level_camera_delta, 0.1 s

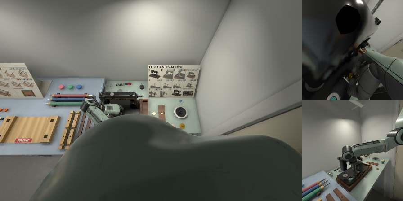R -277 911 365, 0 100 0, 98 0 22, 8, tips 19 36 129, 24 73 131, 8 54 76, -14 52 67. Base. Camera 982, 0 88 47, 100 0 0

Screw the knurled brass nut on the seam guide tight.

R499501501500492501499t501499500i501500500m500500500r500499500 B500500500
